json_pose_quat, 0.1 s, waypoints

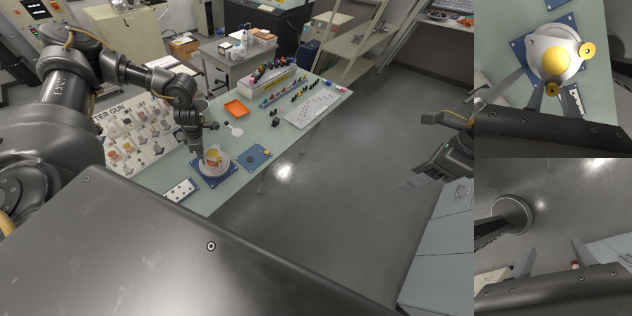R 479 -309 1181, 0 0 -100, 88 -48 0, 69. L 419 341 998, 0 -1 -100, -85 -52 1, 32. Base. Camera 115 30 1549, 51 23 -82, 41 -91 0
{"right": {"position": [0.479, -0.309, 1.181], "rotation": [0.000, -0.861, -0.508, 0.000], "gripper": 0.069}, "left": {"position": [0.419, 0.341, 0.998], "rotation": [0.003, 0.873, -0.488, -0.001], "gripper": 0.032}, "base": [0.000, 0.000, 0.000]}

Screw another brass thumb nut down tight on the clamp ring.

{"right": {"position": [0.479, -0.310, 1.181], "rotation": [-0.001, -0.861, -0.508, -0.001]}, "left": {"rotation": [0.002, 0.964, -0.266, -0.002], "gripper": 0.033}}
